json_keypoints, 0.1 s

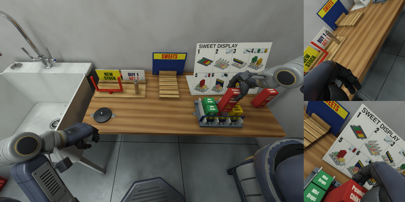R 419 -430 196, 0 0 -100, 98 -17 0, 39, tips 15 18 124, 24 72 126, 7 72 125, -10 42 56, -22 42 51. L 332 200 102, 0 0 -100, -77 64 0, 14, tips 15 -32 124, 24 -61 126, 7 -60 125, -10 -40 66, -22 -40 59. Base. Camera 107 -13 614, 61 -10 -78, -16 -99 0
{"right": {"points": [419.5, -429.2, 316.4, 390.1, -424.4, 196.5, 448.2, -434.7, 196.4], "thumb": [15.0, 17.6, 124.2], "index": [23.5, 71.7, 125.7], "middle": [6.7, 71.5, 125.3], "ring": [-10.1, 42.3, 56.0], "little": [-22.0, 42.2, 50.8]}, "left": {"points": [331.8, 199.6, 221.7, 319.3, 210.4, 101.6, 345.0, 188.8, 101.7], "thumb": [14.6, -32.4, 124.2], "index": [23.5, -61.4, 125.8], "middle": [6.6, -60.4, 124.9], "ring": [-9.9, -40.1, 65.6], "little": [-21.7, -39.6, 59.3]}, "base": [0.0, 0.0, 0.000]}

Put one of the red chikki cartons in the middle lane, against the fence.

{"right": {"points": [419.0, -429.7, 312.6, 397.0, -426.1, 192.7, 440.5, -433.7, 192.6], "thumb": [15.9, 30.6, 122.2], "index": [22.7, 65.3, 124.6], "middle": [6.5, 65.2, 123.4], "ring": [-10.5, 41.8, 56.6], "little": [-21.6, 42.2, 50.7]}, "left": {"points": [331.4, 199.5, 221.8, 318.9, 210.2, 101.7, 344.7, 188.6, 101.9], "ring": [-9.9, -39.8, 65.1], "little": [-21.5, -39.6, 59.3]}, "base": [0.0, -0.1, 0.000]}
